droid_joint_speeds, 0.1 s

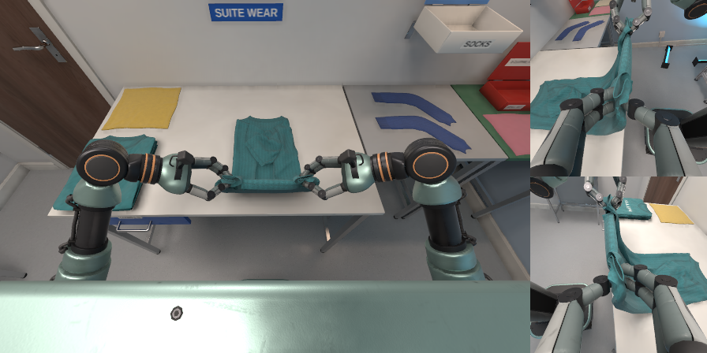R joints 0 30 137 79 -88 41, 378 -106 1050, 16 80 -58, 98 -8 17, 2, tips 0 -8 143, 12 9 145, -12 12 146. L joints 0 27 138 77 -90 42, 376 99 1051, 17 -80 -58, -98 -9 -17, 1, tips 0 9 143, 12 -9 145, -12 -11 146. Torso joints 733. Base. Head 0 58. Camera 121 0 1480, 53 0 -85, 0 -100 0

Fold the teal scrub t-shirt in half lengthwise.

[0.03, -0.05, -0.04, -0.02, -0.05, -0.02, 1.00, 0.000, 0.000, 0.000, 0.000, 0.000, 0.000, 0.000, 0.000, 0.000, 0.03, -0.04, -0.04, -0.01, -0.04, -0.02, 1.00, 0.000, 0.000, 0.000, 0.000, 0.000, 0.000, 0.000, 0.000, 0.000, 0.000, 0.025, -0.001, 0.00, 0.00, 0.00]
